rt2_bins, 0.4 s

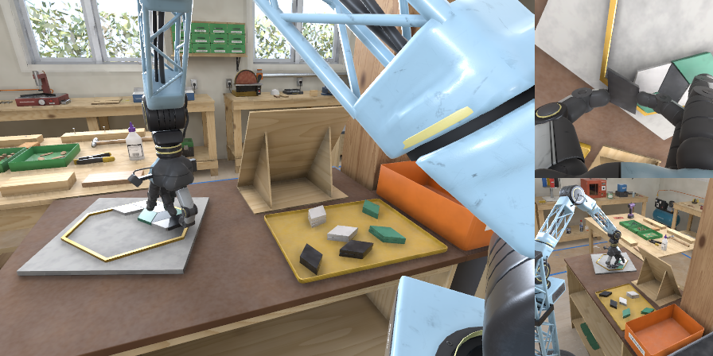R 700 -268 932, -1 0 -100, 94 -35 -1, 38, tips 0 -33 158, 30 111 168, 0 29 160, -30 111 167. Base. Camera 197 210 1329, 41 -82 -39, -89 -45 1

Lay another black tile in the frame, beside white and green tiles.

0 209 139 127 128 129 104 215 128 128 128 128 128 128 128 128 128 128 128 128 128 128 128
